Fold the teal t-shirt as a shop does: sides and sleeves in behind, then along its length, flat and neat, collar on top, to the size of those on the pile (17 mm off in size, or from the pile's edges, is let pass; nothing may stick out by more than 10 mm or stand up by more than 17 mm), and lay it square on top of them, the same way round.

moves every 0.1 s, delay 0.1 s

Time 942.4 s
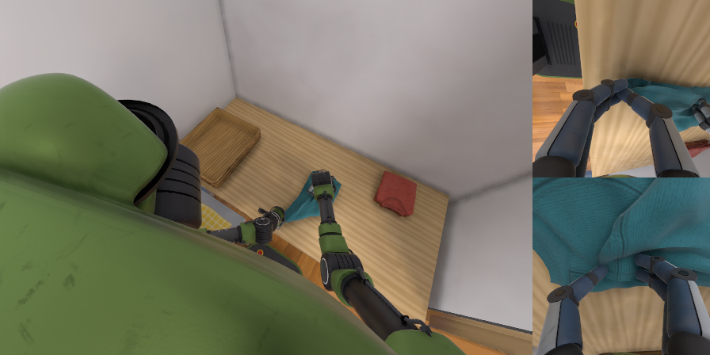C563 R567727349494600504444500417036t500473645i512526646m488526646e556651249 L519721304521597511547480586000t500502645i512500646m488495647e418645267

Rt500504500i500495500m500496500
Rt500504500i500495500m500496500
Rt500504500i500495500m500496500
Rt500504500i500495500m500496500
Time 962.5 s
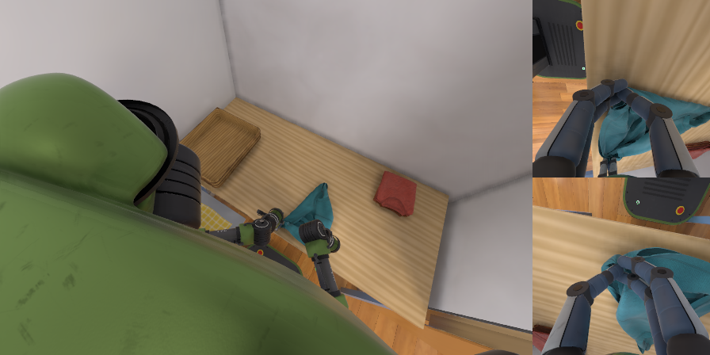C563 R567720271513599495406514532000t500495644i512504646m488498646e558655196 L517723303521597511547480586000t500502645i512500646m488495647e416645269

R503511487500505500500 L497504498
R502508490500504500500 L498503498501500501500
R501505494
R501503496500502500500
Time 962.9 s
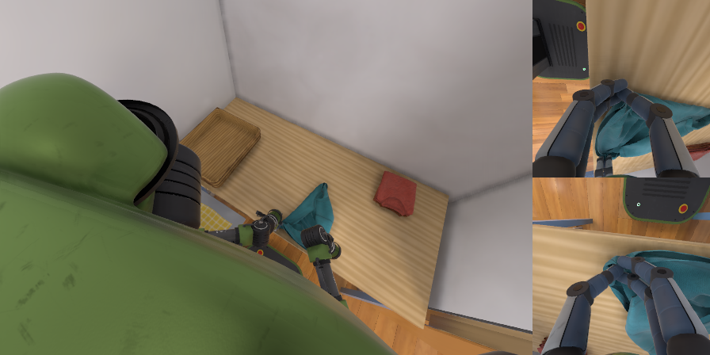C563 R568724266512599494409514540000t500495644i512504646m488498646e558654193 L516724302520597512548480586000t500502645i512500646m488495647e416645270

hold
hold
hold
Rt500521488
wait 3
R500500499500498500500 L499500499
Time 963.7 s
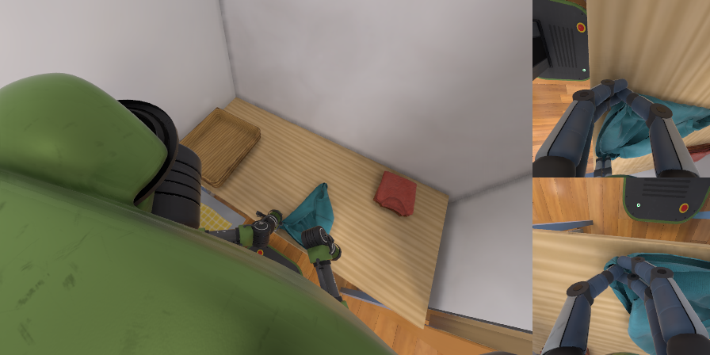C563 R568725265512599494410514541000t500495644i512504646m488498646e558654192 L516724302520597512548480586000t500502645i512500646m488495647e416645270

R500500499500496500500
R500500499501491500500 L499500499499500500500
R501499498501486500500
R501499498501481500500 L499500499
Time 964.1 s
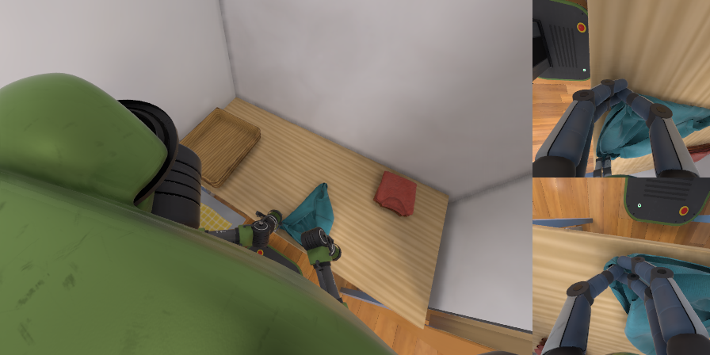C563 R568725265512599495407513535000t500495644i512504646m488498646e558654191 L516725302520597511548480586000t500502645i512500646m488495647e416645270

R501499498501479500500 L499501498499500500500
R500499497501478500500
R500498498502478499500 L499501499499500501500
R500499497502478499500 L499501499499500501500
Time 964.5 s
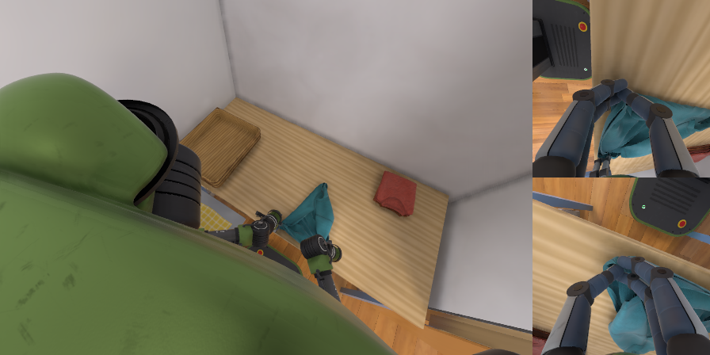C563 R568725265513599499401513510000t500495644i512504646m488498646e560652186 L515725302520597510548481586000t500502645i512500646m488495647e416644269

R501499498502478500500
R501499498501478500500 L499501499499500500500
R501499497501478500500 L499501498499500500500
R501499497501478500500
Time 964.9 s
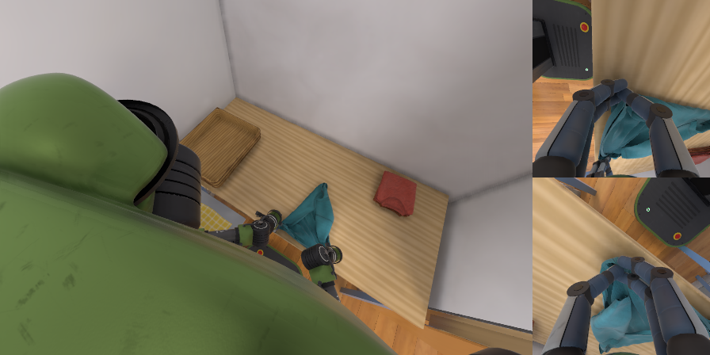C563 R569724264513599504402514484000t500495644i512504646m488498646e563650179 L515725301519598509548482586000t500502645i512500646m488495647e416645269

R501500497502478500500 L499501499499500501500
R500501498502478500500 L499501499
R500502498501478500500 L499501499499500501500
R500503498501478501500 L499501499499500501500
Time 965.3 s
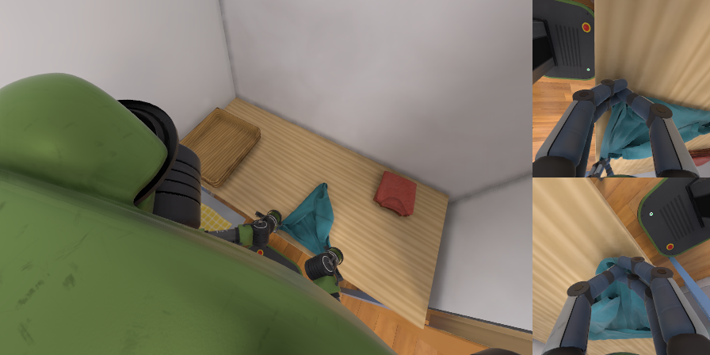C563 R569724264511599509410514459000t500496644i512504646m488498646e564646172 L515726301519598508548484586000t500502645i512500646m488495647e416645269

R501503497501478501500 L499502499
R501503498502478501500
R501503497501478501500 L500502499499500500500
R500504497501477501500 L500502499499500501500
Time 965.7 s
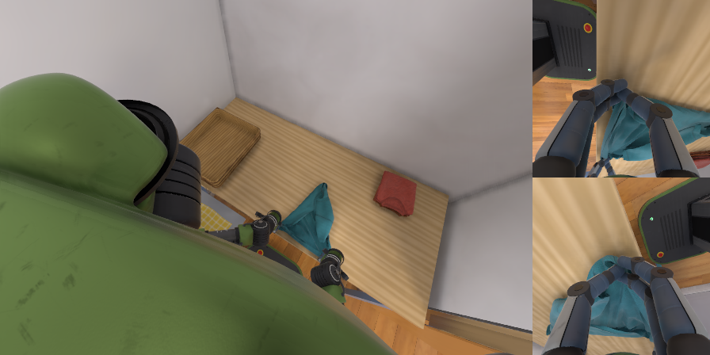C563 R569726263507599512424514437000t500496644i512504646m488498646e560643166 L514726301518598507548485586000t500502645i512500646m488495647e416645269

R500504497501478501500
R500504498501478501500 L499502500499500501500
R501503498501481501500
R501501500502486500500 L499501500
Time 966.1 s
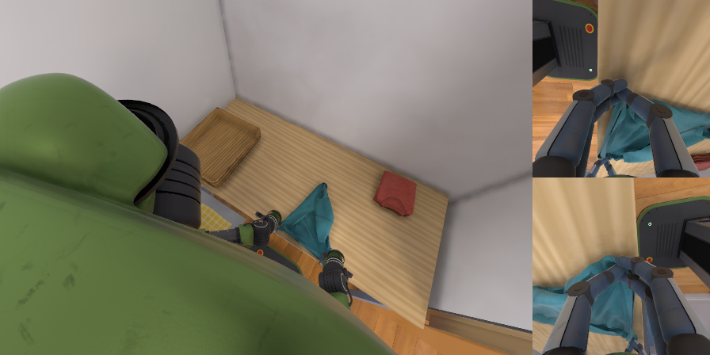C563 R569727262503599514443513419000t500496644i512504646m488498646e550640162 L514727300517598506548486587000t500502645i512500646m488495647e417645269

R501501500502491500500 L500501499499500500500
hold
hold
L500500500
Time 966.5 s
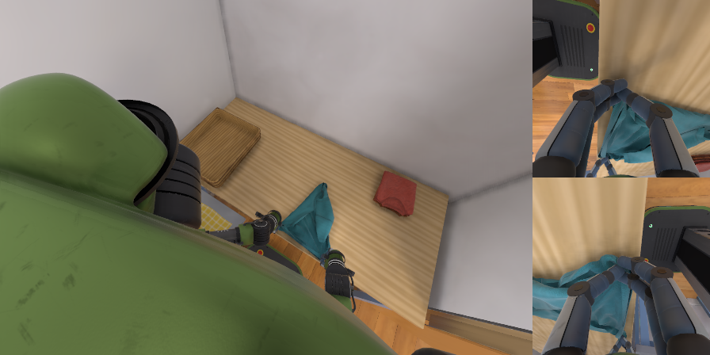C563 R569727262501599516452514414000t500496644i512504646m488498646e542640162 L514727300517598505548487587000t500502645i512500646m488495647e417645268

hold
hold
R500500500
hold
L500500501
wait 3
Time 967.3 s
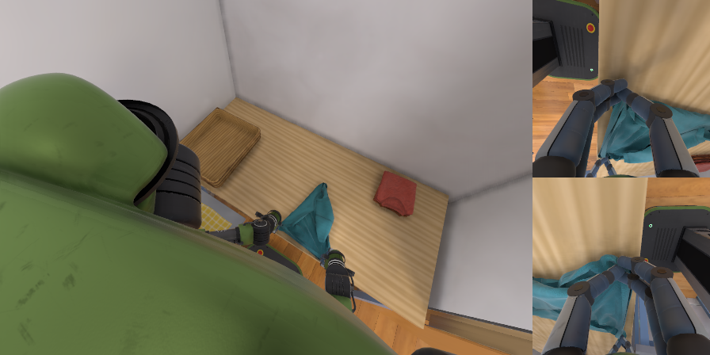C563 R569727262501599516452514414000t500496644i512504646m488498646e541640162 L514727300517598505548487587000t500502645i512500646m488495647e417645268

R500499500499499500500t500515491i500487493m500489493 Lt500483489i500512493m500515491
Rt500499498i500502498m500506499 L501499501501499501500t500501497i500495499m500500497
R500498501t500484501i500520500m500522501 L501498501t500517500i500481501m500481500
R500498501t500478502i500525501m500528502 L501497500t500523502i500477501m500476500
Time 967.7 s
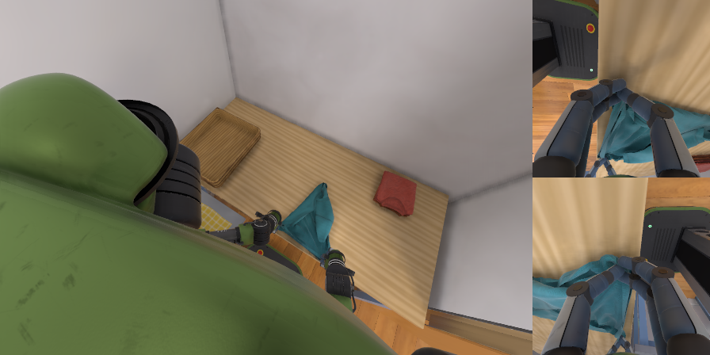C563 R569727262501599515453514413000t500493643i512509646m488504645e541640162 L514727301516599506548487587000t500506643i512495645m488491646e417645268

R500497501t500474502i500524500m500525501 L500497500t500529502i500480501m500476500
R500497500t500484501i500513500m500516500 L500497500t500517501i500484501m500487500
R500496500t500493500i500505500 L500497500t500508500i500491500m500495500
R500496500m500503500 L500496500
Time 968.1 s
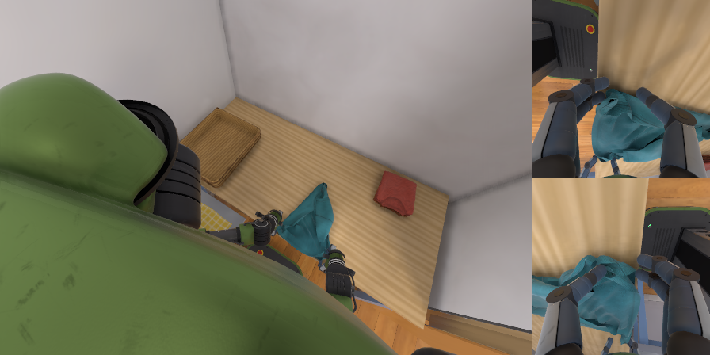C563 R569726262501599515453514413043t500469645i512530646m488528647e541640162 L514726301516599506547487587042t500531645i512474647m488470647e417645268

R500495500i500499500 L500495500m500501500
R500495500i500499500 L500494500
R500492500 L500492500
R500490500 L500490500
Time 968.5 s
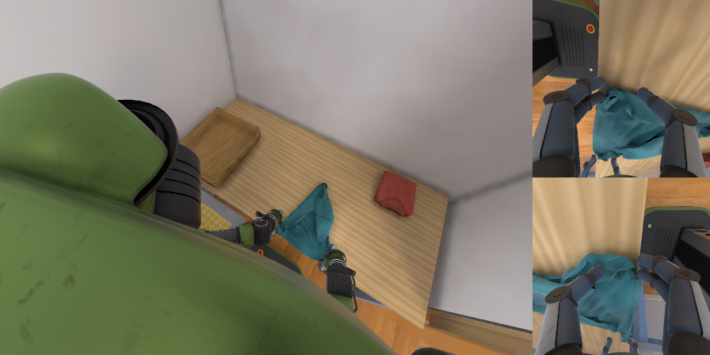C563 R569724262501599515453514413044t500469645i512530646m488530647e541639161 L514724301516599506547487587044t500531645i512470646m488470647e416645268

R500487500 L500487500
R500485500 L500485500
R500482500 L500483500
R500482500 L500482500
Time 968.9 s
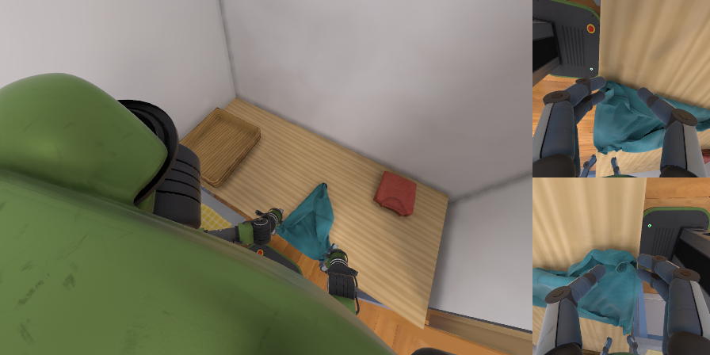C563 R569720262501599515453514413044t500469645i512530646m488530647e541638160 L514720301516599506547487587044t500531645i512470646m488470647e415644268

R501487500 L502486501
R501493501500501500500 L504492503
R501496503500503501500 L509495509
R502495505500504501500 L516495516499500500500
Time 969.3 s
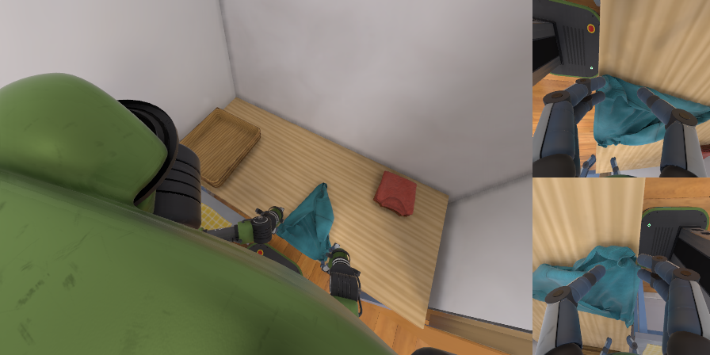C563 R569716263501599515452514413044t500469645i512530646m488530647e540637159 L515715301516599506547487587044t500531645i512470646m488470647e415644268

R503494507499506501500 L523493524
R503493508499507501500 L529490530499500500500
R503492510498508501500 L532489534499501500500
R503491510499508502500 L533488535
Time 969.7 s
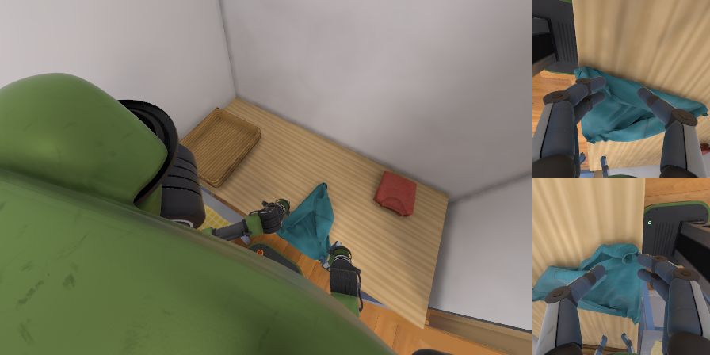C563 R570713265500599514446512417044t500469645i512530646m488530647e542639160 L523713309516599505547488587044t500531645i512470646m488470647e424648264

R503491510499508502500 L533488536499500500500
R503491510499509502500 L533488535498500500500
R503490510499509501500 L532488535
R503491510498509501500 L533488535499500500500
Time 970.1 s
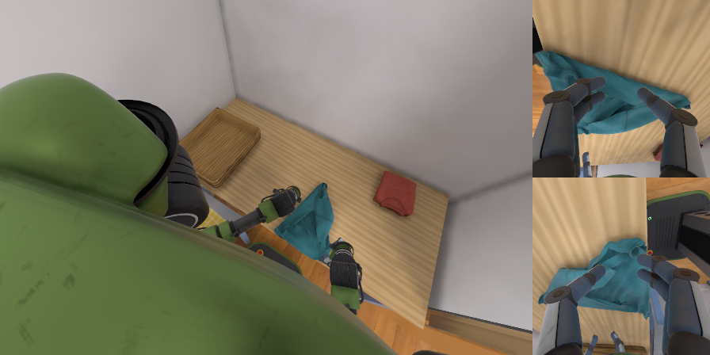C563 R571710268499599513437510423044t500469645i512530646m488530647e545641163 L535709322516599502548490587044t500531645i512470646m488470647e439654264

R503491510498508501500 L533488535499500500500
R503491510498508501500 L533488535
R503491510499508501500 L532488535499500500500
R502490509499508502500 L532487535499500500500
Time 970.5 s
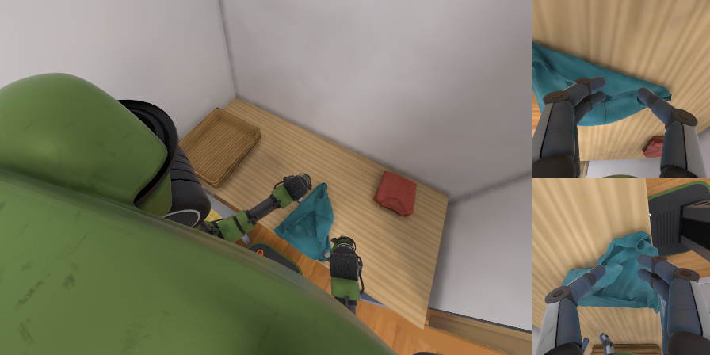C563 R572707272499599511430507429044t500469645i512530646m488530647e547644168 L546705334516599501548492587044t500531645i512470646m488470647e454657271

R502491509499508502500 L532487534499500500500
R502491509499508502500 L532488533499500500500
R502493508499507501500 L528489529499500500500
R502493507499506501500 L522491524
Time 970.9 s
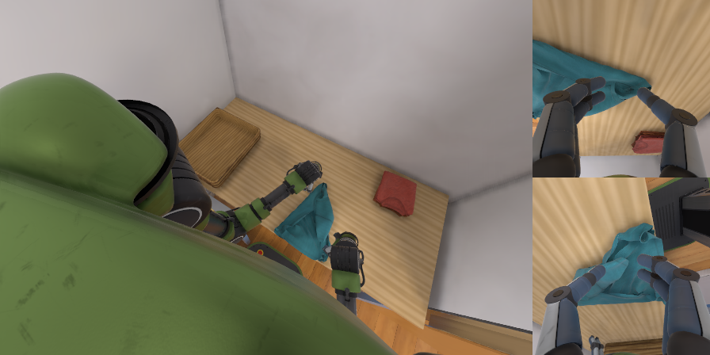C563 R573704275498599510422505437044t500469645i512530646m488530647e548647173 L559700347515599499548493587044t500531645i512470646m488470647e472656283

R501495504499504500500 L514494516499500500500
R500497502499503500500 L508496509
hold
hold
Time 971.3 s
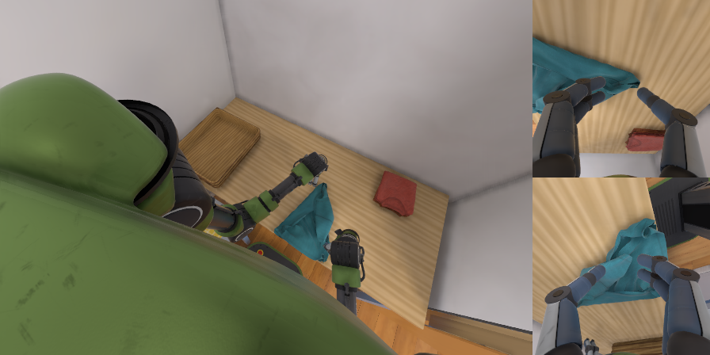C563 R573703276498600509420504441044t500469645i512530646m488530647e549648175 L563699351515599498548494587044t500531645i512470646m488470647e477655286

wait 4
L499499499
hold
R499499499
L499499499
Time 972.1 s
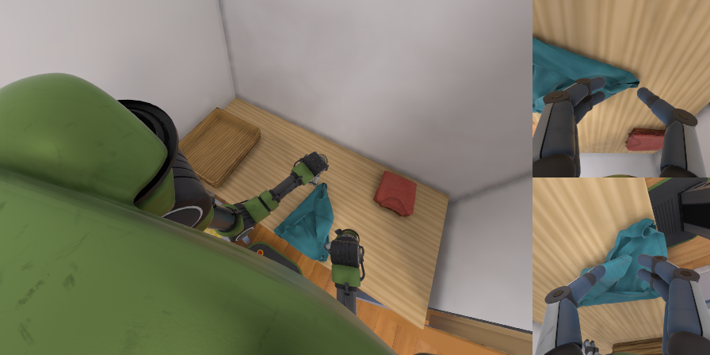C563 R573703276498600509420504441044t500469645i512530646m488530647e549648175 L563699351515599498548494587044t500531645i512470646m488470647e477655286

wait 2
R499500500t500502500i500499500m500498500 L500500499t500495500i500505500m500505500
R499501500500499500500t500505499i500496499m500496499 L500501499500501500500
R498503502500498500500t500502500i500499500m500499500 L501504499500502501500t500499500i500501500m500501500
R496506503500497500500t500499500 L503508499500504501500t500495499i500504499m500504499
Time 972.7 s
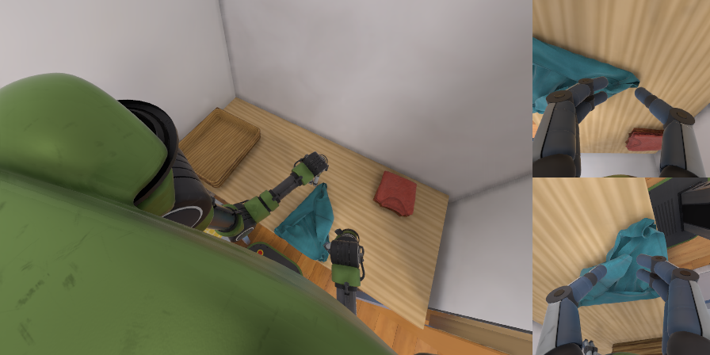C563 R573703277498600509420504440038t500472645i512528646m488528646e549648176 L563699351515599498549494587036t500527645i512474646m488474647e477655286

R495509506499495500500 L505512499500506502500t500499500i500500501m500501500
R494511507499494500500 L506516498500508503500t500496499i500503499m500503499
R494512508498493500500 L507517498500509503500t500501500i500500501m500500501
R494513508498493501500 L508518498500509503500
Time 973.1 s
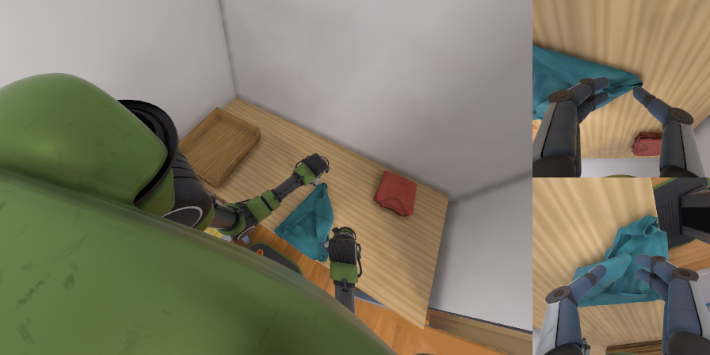C563 R572706279497600508424503436041t500470645i512529646m488528646e549649177 L565704351512599497555496583032t500525645i512476646m488476646e478655287

R493513508498493501500 L508518498500509503500t500501501
R493513508499493501500 L507518498500509503500
R494513508499493500500 L507518498500509503500
R494514507499494500500 L507518499500508502500
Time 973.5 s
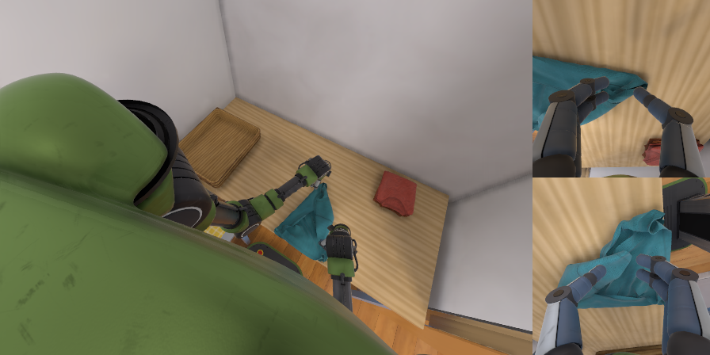C563 R570711282496600505429501429041t500470645i512529646m488528646e550651180 L568710350507600496564499577034t500526646i512475647m488475647e481654289

R495515505499496500500 L505519499500506502500
R497515503499497500500 L504519499501504501500
R498516501 L502520499501503501500
R499517500 L501520499
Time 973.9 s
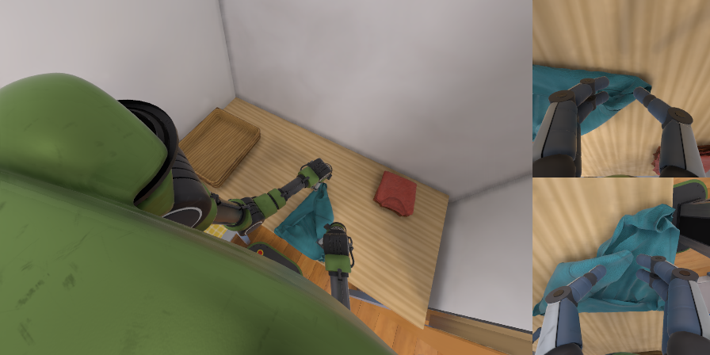C563 R569717283496600503433499426041t500470645i512529646m488528646e551652183 L570717350505600495570500572034t500526646i512475647m488475647e484653291

R499517499 L500520500501502500500
R499516499 L500519500
R499514500 L500517500
R499512500 L501513499500501500500
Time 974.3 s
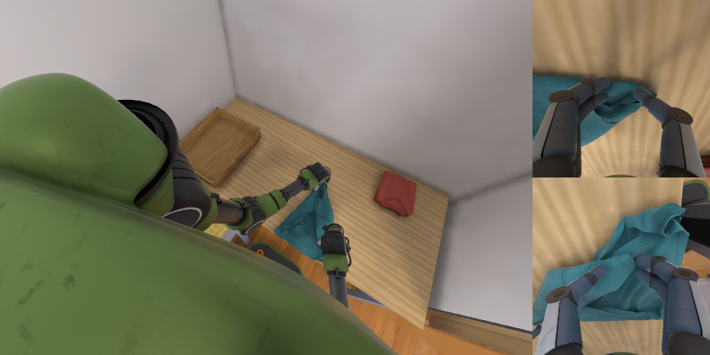C563 R569723283496600503433499425041t500470645i512529646m488528646e551652184 L570725350504600496571500570034t500526646i512475647m488475647e485653292

R499508500 L500509499
R500504499
L499502499
Rt500500501
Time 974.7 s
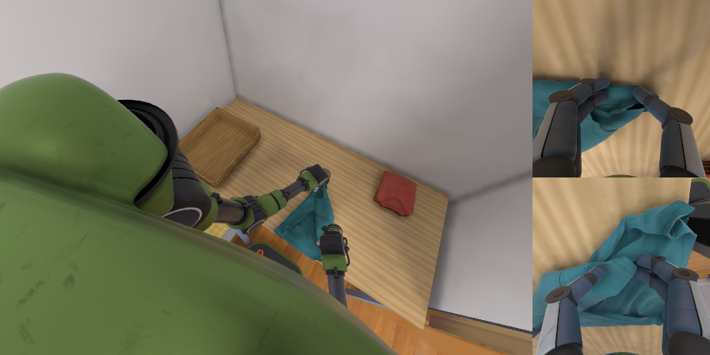C563 R569725284496600503433499425041t500470645i512529646m488528646e551652185 L571728350504600496572500570034t500526646i512475647m488475647e486652292

hold
R499500500 Lm500500499
hold
hold
hold
Rt500499500
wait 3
Rt500506499i500496500m500495500 Lm500499501
R500500500
R500500501i500496500m500495500
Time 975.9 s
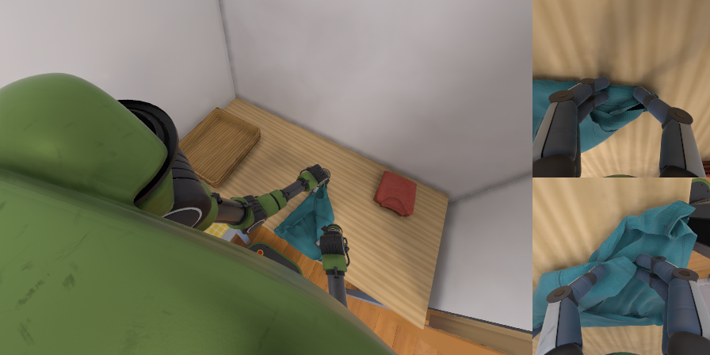C563 R569725284496600503433499425040t500471646i512528646m488528647e551652185 L571728350504600496572500570034t500526646i512475647m488475646e486652292

R500500501t500505500i500496500m500495500
R500500501i500496500m500495500
Rt500504500i500496500m500495500
R500499501t500504500i500496500m500495500
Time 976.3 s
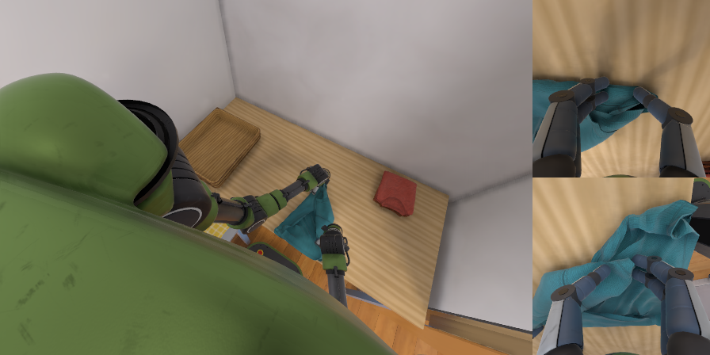C563 R569726284496600503433499425028t500477645i512523646m488521647e551652185 L571728350504600496572500570034t500526646i512475647m488475647e486652292

R500499501t500504500i500496500m500495500
Rt500504500i500496500m500495500
R500500501t500504500i500496500m500495500
Rt500504500i500496500m500495500 Lm500501500
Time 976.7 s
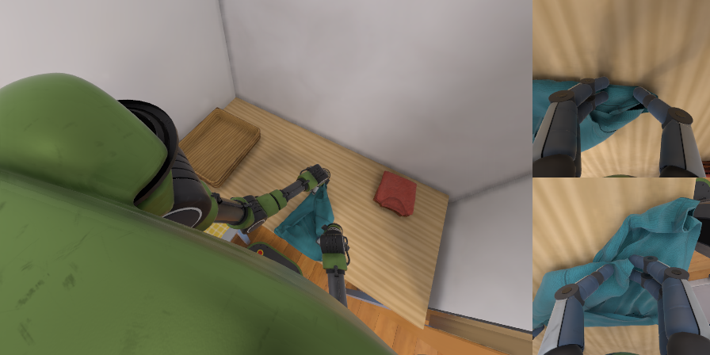C563 R569725285496600503433499425019t500481645i512518646m488516647e551652186 L571728350504600496572500570034t500526646i512475647m488475647e486652292

R501500501t500504500i500496500m500495500
Rt500505500i500496500m500495500
Rt500505500i500496500m500495500
R500499500t500505500i500495500m500495500
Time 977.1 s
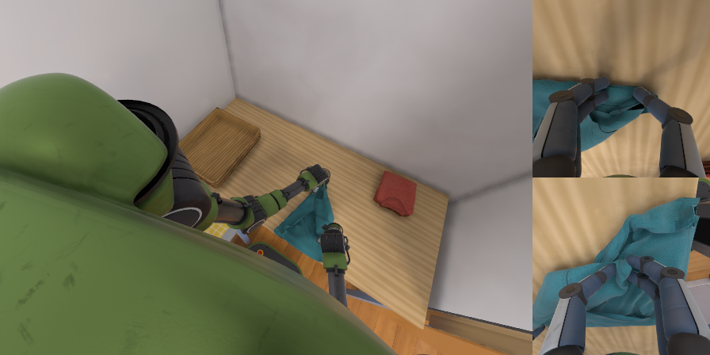C563 R570726285496600503433499425010t500485645i512514646m488511647e551653186 L571728350504600496572500570034t500526646i512475647m488475647e486652292

Rt500505500i500495500m500494500
Rt500505500i500495500m500494500
R499499500t500506500i500495500m500493499
R499496500t500503499i500494500 Lm500499500
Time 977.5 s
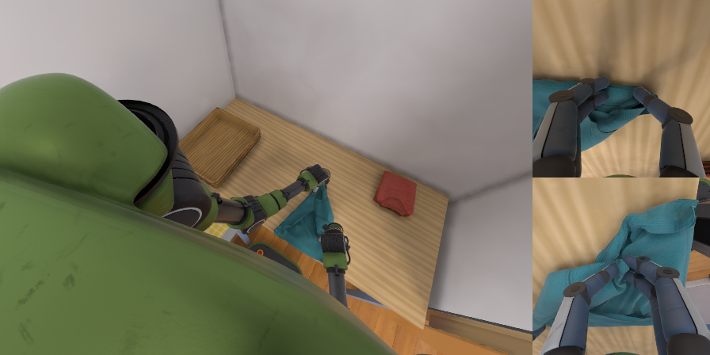C563 R570725285496600503433499425002t500489646i512510647m488507648e551653186 L571728350504600496572500570034t500526646i512475647m488475647e486652292

R500492500i500493499
R502487500t500502498i500493499m500496498
R503483501t500508497i500495498m500493497
R504480502t500517493i500490495m500487494
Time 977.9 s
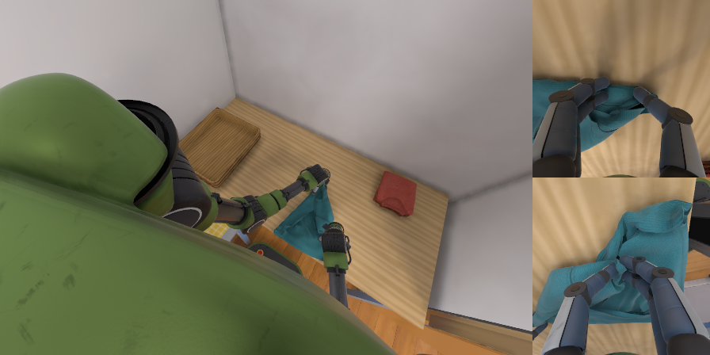C563 R570723285496600503433499425000t500488647i512506648m488505648e551653186 L571728350504600496572500570034t500526646i512475647m488475647e486652292

R504480503t500524487i500484491m500481490
R503485502t500526485i500483490m500479488
Rt500525486
R500497500m500479489
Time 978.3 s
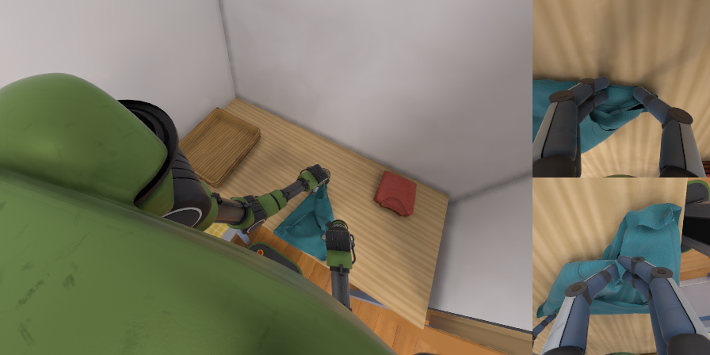C563 R571717286496600503433499425000t500491646i512504647m488505648e550653186 L571728350504600496572500570034t500526646i512475647m488475647e486652292

Lm500501500
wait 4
L499499500
L499497500m500499500
L499494500
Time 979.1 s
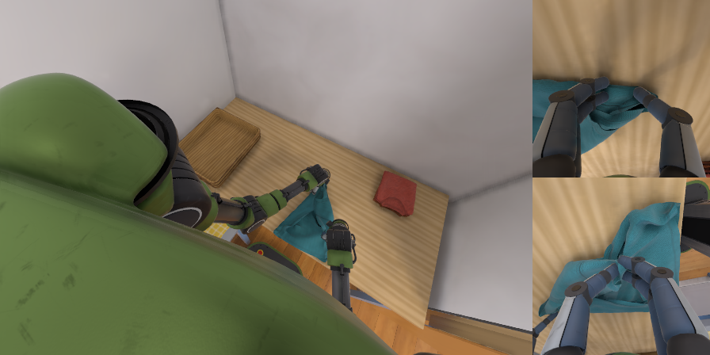C563 R572716287496600503433499425000t500491646i512504646m488505647e550653187 L571728350504600496572500570034t500526646i512475647m488475647e486652292

L499491499500499500500
L498486498
L497482496500498499500
L495478494500498499500m500501500
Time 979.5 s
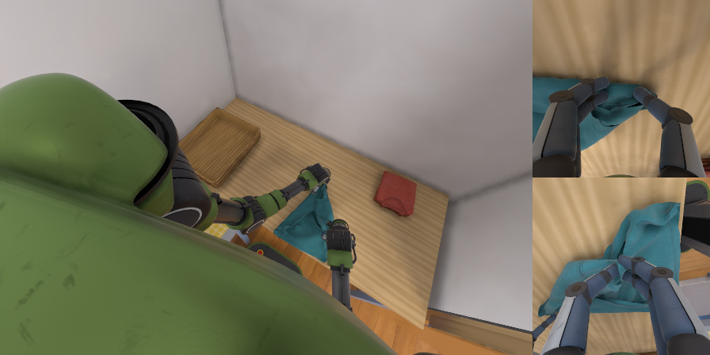C563 R572716286496600503433499425000t500491646i512504646m488505647e550653186 L570725350504600496571500570034t500526646i512475647m488474647e485653292

L493478490499497498500
L490480485498495498500
L488483479498494496500
L485486474498493496500
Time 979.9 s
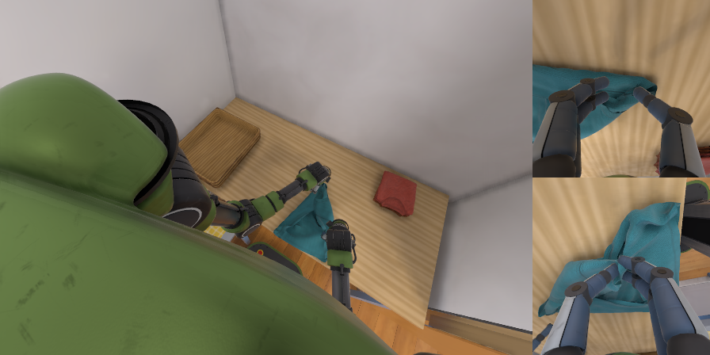C563 R572716286496600503433499425000t500491646i512504646m488505647e550653187 L568718347506600495568499573034t500526646i512475647m488475647e481654289

L484489471497493495500
L483490471497492495500
L483491470497492495500
L484492469497492495500
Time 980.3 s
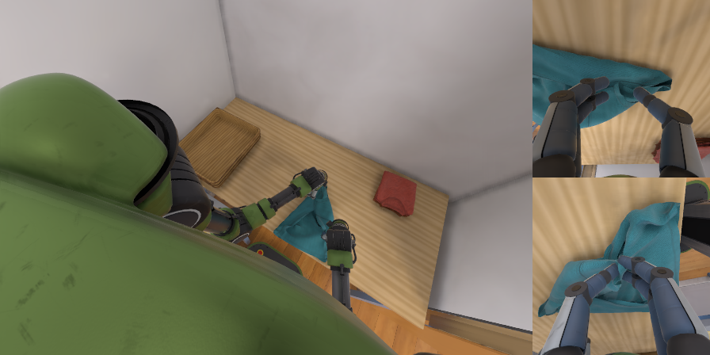C563 R572716287496600503433499425000t500491646i512504646m488505647e550653187 L563714338512599493562498579034t500526646i512475647m488475647e472656282

L484492469498493496500
L484493469498493496500
L484494469498493496500
R501498500501500500500 L485497469497494495500
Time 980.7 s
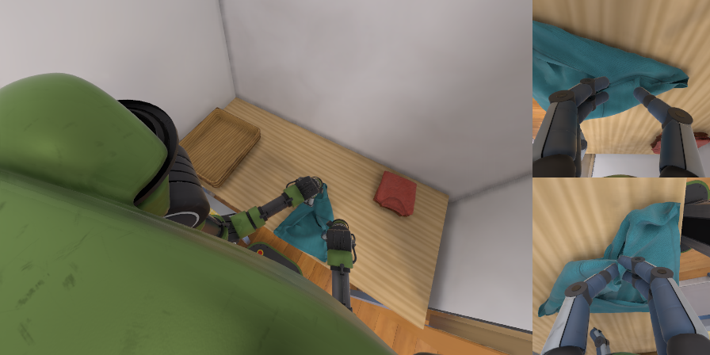C563 R572716287496600503433499425000t500491646i512504646m488505647e550653187 L558711327519598492554497584034t500526646i512475647m488475647e462657276

R501498500501500501500 L486500469498496496500
R502497499501501502500 L487504468498498496500
R502497499501501502500 L488506468499499497500
R503496499502500502500 L489509467499500497500
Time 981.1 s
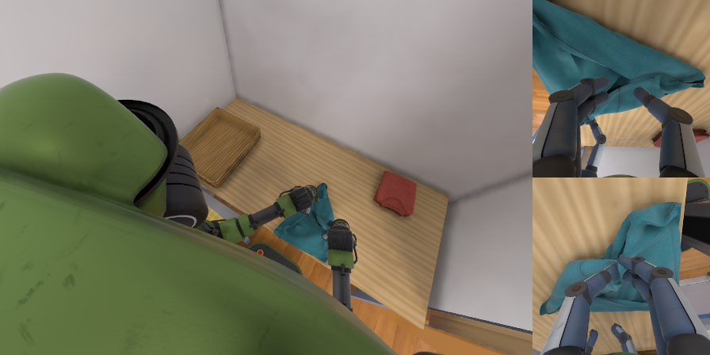C563 R572716287494600504433499426000t500491646i512504646m488505647e550653187 L553711316524597491549496587034t500526646i512475647m488475647e452657272

R503495500 L489509468499501497500
R503495500502500502500 L489510467499501497500
R504495500 L489510468499500497500
R503496500501500502500 L490510468499500497500
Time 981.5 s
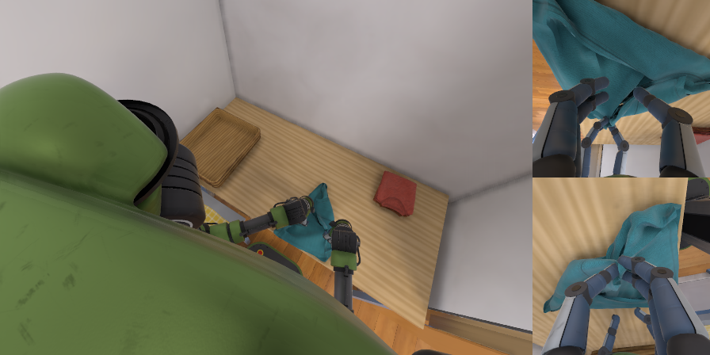C563 R573714287492600506433499426000t500491646i512504646m488505647e548653186 L550714305527596490549495587034t500526646i512475647m488475647e444655270

R503496500501500502500 L490509470499500497500
R503497500501500502500 L491508473499501497500
R502497500 L493507476499501497500
R502498500501500501500 L494506481
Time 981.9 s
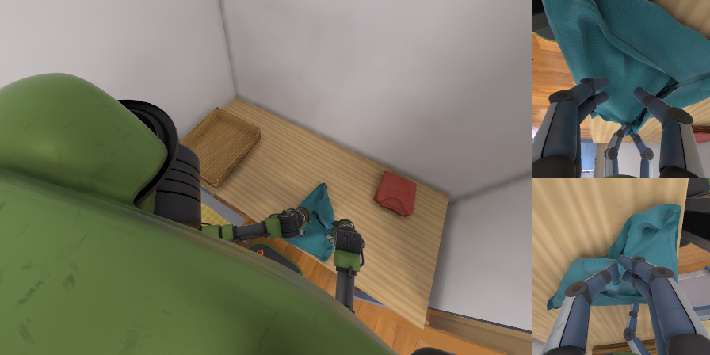C563 R575713287490599507433498426000t500491646i512504646m488505647e547653187 L546717295531595489549494587034t500526646i512475647m488475647e436653272

R501498500 L495504486499500499500
L497503491499500499500
L498501495
R500499499
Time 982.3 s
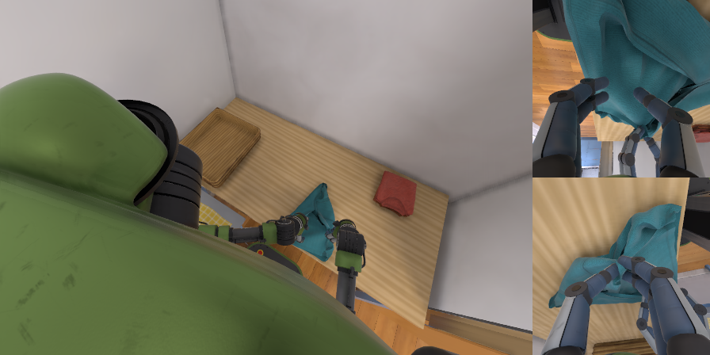C563 R575713287489599508433498426000t500491646i512504646m488505647e546653187 L545719289533594488549494587034t500526646i512475647m488475647e433653274

hold
L500500499
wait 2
R500500500 L500501500
L500502500
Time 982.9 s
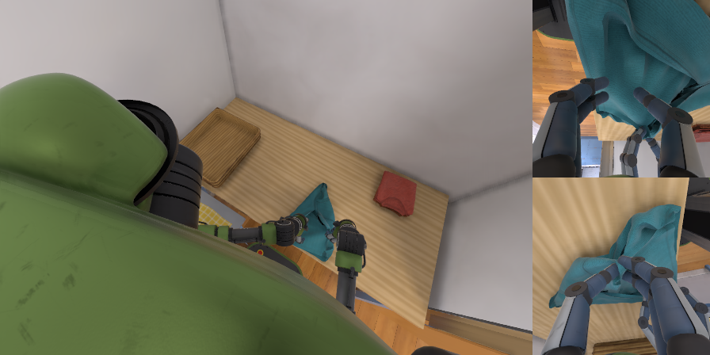C563 R575713287489599508433498426000t500491646i512504646m488505647e546652187 L545719289533594488549494587034t500526646i512475647m488475647e433652274

R499501500 L500504500500500502500
R498502499 L501507499501499503500
R497503499500500501500 L501509499501499503500
R497504499 L501510499501500503500
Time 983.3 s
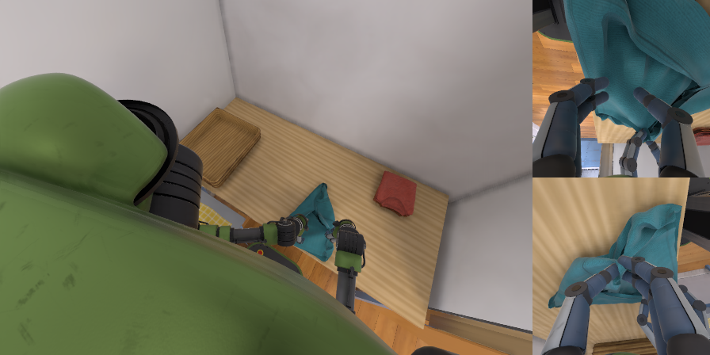C563 R575713287489599508433498426000t500491646i512504646m488505647e546652187 L545721289531594488549495587034t500526646i512475647m488475647e434653274

R497504499 L501510499501500503500
R497503499 L502510499501500503500
R498503499 L502510499501499503500
R498503499 L501510499501500503500
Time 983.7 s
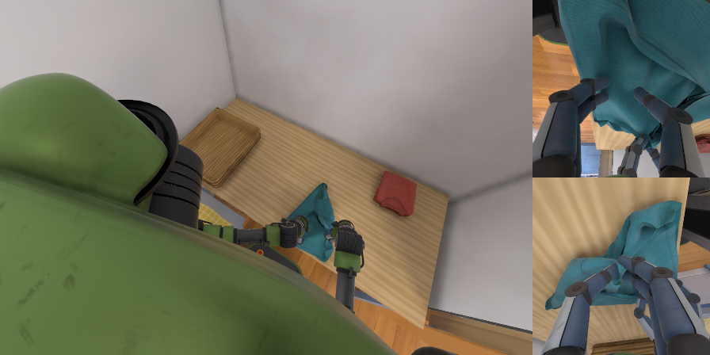C563 R574714287488599508433498426000t500491646i512504646m488505647e547652186 L545724289528596490549495587034t500526646i512475647m488475647e437654274

R498504499 L501510499501500503500
R498503499 L501509499500500503500
R498502499 L501507500
L500505500500500502500
